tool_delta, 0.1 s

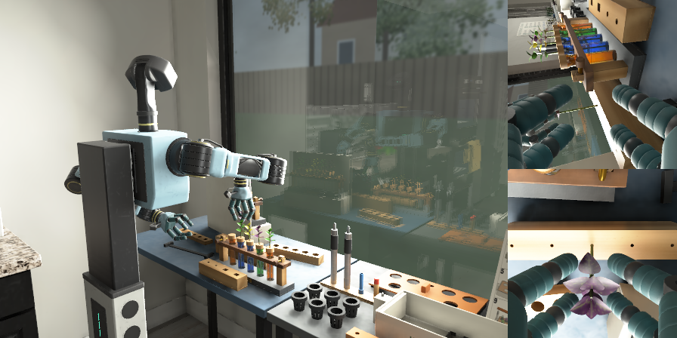R -57 491 1602, 0 100 0, -74 0 67, 22, tips 19 -19 131, 19 20 131, -19 20 131, -19 -20 131. L -286 542 1598, 86 24 -44, -18 97 19, 30, tips 19 23 131, 19 -23 131, -19 -23 131, -19 23 131. Base. Camera 673, 0 18 98, 100 2 0

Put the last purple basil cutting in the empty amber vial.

R500500500500500500491t500506500i500495500m500495500r500505500 L500500500500500500501t500500499i500500500m500499500r500500500
